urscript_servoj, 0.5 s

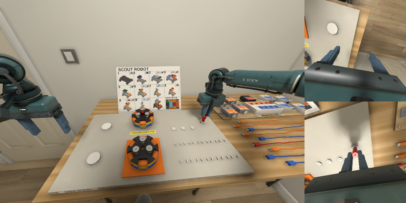R joints 115 48 -122 84 -72 80 29, 522 -320 80, 0 0 -100, 1 -100 0, 17. L joints 108 71 -90 114 -77 104 -134, 385 323 158, 0 0 -100, -1 100 0, 90. Torso joints 297. Base. Head -4 32. Camera 119 -6 427, 84 -6 -53, -7 -100 0
servoj([2.0080, 0.8349, -2.1272, 1.4576, -1.2578, 1.3943, 0.5054]) # right
rq_move(214) # right
servoj([1.8932, 1.2331, -1.5635, 1.9929, -1.3454, 1.8074, -2.3423]) # left
rq_move(46) # left
set_torso([0.297])
set_base([0.000, 0.000, 0.0000])
set_head([-0.0695, 0.5611])

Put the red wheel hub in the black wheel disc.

servoj([2.0854, 0.7893, -2.0778, 1.6183, -1.2171, 1.4423, 0.2967]) # right
rq_move(231) # right
set_base([0.000, 0.000, -0.0001])
set_head([-0.0674, 0.5641])
